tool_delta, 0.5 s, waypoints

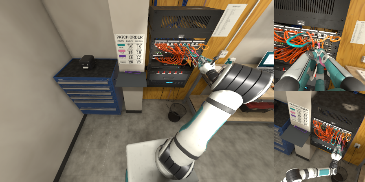R 513 354 697, -11 -20 97, 67 71 23, 2, tips 0 -9 149, 9 -5 152, 8 5 151, -1 8 150, -7 -1 150. Base. Camera 1622, 0 73 69, 100 0 0

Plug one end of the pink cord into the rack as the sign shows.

R500500500500500500524t500522486i467512479m477475479r515473481l530508480
